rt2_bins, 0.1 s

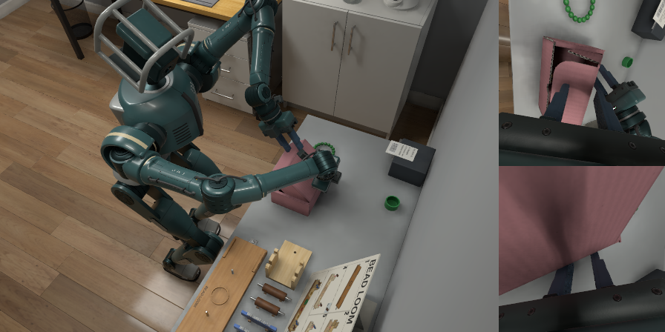R 587 15 56, 1 44 -90, 14 89 43, 28. L 465 35 152, 56 -8 -82, 81 -11 57, 40. Base. Camera 692 -789 1127, -27 57 -78, 93 35 -6

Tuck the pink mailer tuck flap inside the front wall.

0 128 128 128 128 128 128 191 129 128 124 128 128 128 163 128 128 128
